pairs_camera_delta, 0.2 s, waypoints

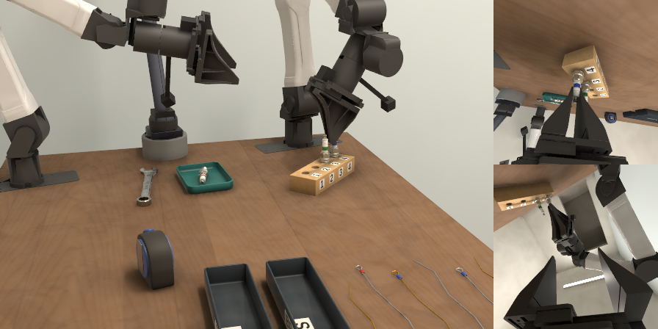R -30 -180 1262, 98 12 17, -8 -52 85, 75. L 171 -53 1275, -48 87 10, 33 29 -90, 10. Camera 1234, -3 -95 -32

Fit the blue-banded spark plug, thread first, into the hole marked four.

R: position x=+0 y=+1 z=+0 rotation rx=-0.4 ry=+0.5 rz=-0.4 grip=-1 | L: position x=+0 y=-1 z=+0 rotation rx=-0.1 ry=+0.4 rz=+0.1 grip=+14
